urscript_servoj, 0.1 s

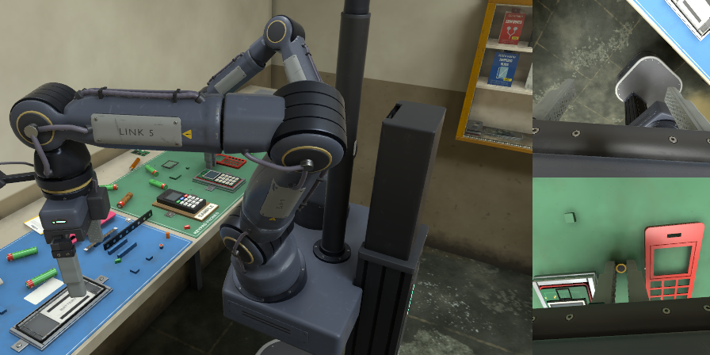R joints 9 37 5 96 -31 50 15, 491 -263 865, 0 0 -100, 0 -100 0, 13. L joints -10 -25 -35 100 -32 92 8, 198 471 1116, 0 0 -100, 58 -82 0, 110. Torso joints 498. Base. Camera -263 790 1535, 40 -77 -49, -89 -46 1
servoj([0.1624, 0.6473, 0.0823, 1.6679, -0.5327, 0.8691, 0.2591]) # right
rq_move(226) # right
servoj([-0.1737, -0.4356, -0.6042, 1.7381, -0.5630, 1.6123, 0.1450]) # left
rq_move(0) # left
set_torso([0.498])
set_base([0.000, 0.000, 0.0000])

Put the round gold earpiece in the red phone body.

servoj([0.1423, 0.6042, 0.0935, 1.6613, -0.5134, 0.9251, 0.2569]) # right
rq_move(233) # right
